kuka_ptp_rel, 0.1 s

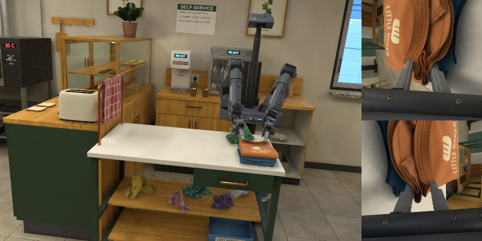R joints -20 62 -22 97 -14 -28 -74, 655 -89 850, 78 23 -58, 60 2 80, 30. L joints -15 62 -7 96 15 -29 -106, 650 45 848, 79 -19 -58, -60 -2 -80, 30. Torso joints 524. Base. Camera 2508 -268 1452, -96 -10 -27, -12 99 6

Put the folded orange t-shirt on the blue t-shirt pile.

R: PTP_REL {A1 -0.35, A2 -0.79, A3 -0.08, A4 1.09, A5 0.03, A6 0.25, A7 0.01}
L: PTP_REL {A1 -0.62, A2 -0.63, A3 -0.28, A4 1.06, A5 0.58, A6 0.10, A7 0.00}
